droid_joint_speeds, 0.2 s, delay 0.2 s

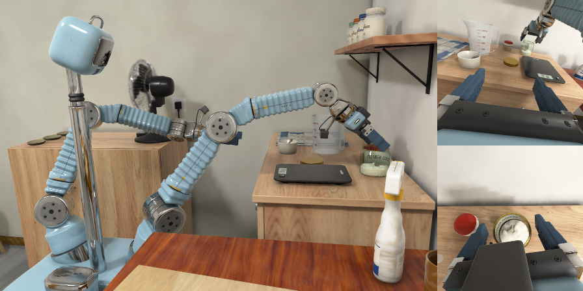R joints 45 12 -44 50 11 54 -5, 181 -862 101, 13 -71 -69, -98 -19 1, 94. L joints -63 36 2 92 111 21 55, 282 -417 92, 3 -99 -14, -100 -3 0, 94. Torso joints 245. Camera -916 -621 341, 95 22 -22, 21 -98 -4

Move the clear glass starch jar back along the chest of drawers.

[-0.29, -0.26, -0.02, 0.09, -0.36, 0.12, 0.17, 0.00, 0.00, 0.00, 0.00, 0.00, 0.00, 0.00, 0.00, 0.00, 0.000]
